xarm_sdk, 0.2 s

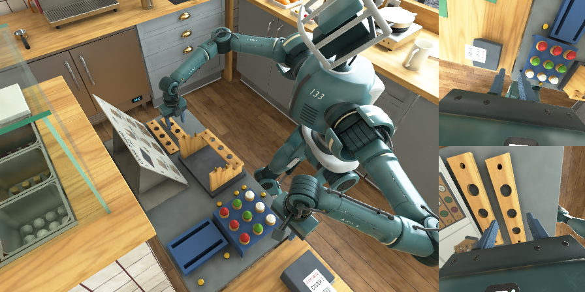R 560 -255 58, 0 1 -100, -92 -40 0, 60. L 328 389 217, 1 0 -100, 41 -91 0, 29. Base. Camera 574 653 966, -14 -62 -77, -97 24 -1
right.set_servo_cartesian([560.4, -254.8, 58.2, -179.8, 0.6, -66.5])
right.set_gripper_position(465)
left.set_servo_cartesian([327.6, 389.5, 216.8, 179.8, -0.3, 23.9])
left.set_gripper_position(223)
base.move(0.0, 0.0, 0.0)

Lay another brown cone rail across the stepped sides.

right.set_servo_cartesian([561.1, -254.3, 54.2, -179.6, 0.4, -66.5])
left.set_servo_cartesian([327.5, 389.6, 217.1, 179.8, -0.3, 23.9])
base.move(0.1, 0.0, 0.0)
